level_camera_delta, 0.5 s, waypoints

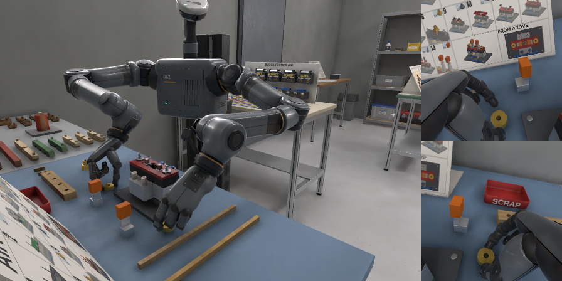R -300 359 710, 25 91 -33, -87 6 -48, 10, tips 17 29 123, 25 65 124, 6 45 64, -13 42 57. L -88 347 509, -30 93 21, 44 -6 90, 19, tips 17 -22 123, 26 -72 125, 6 -43 70, -13 -40 63. Base. Camera 375, 0 30 95, 100 0 0

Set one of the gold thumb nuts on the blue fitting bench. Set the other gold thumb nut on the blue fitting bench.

R500502500501500500490t503516495i499485495m500500500r500499500 L499494500500500500505t500505501i500494501m500500508r500500503 B500500500
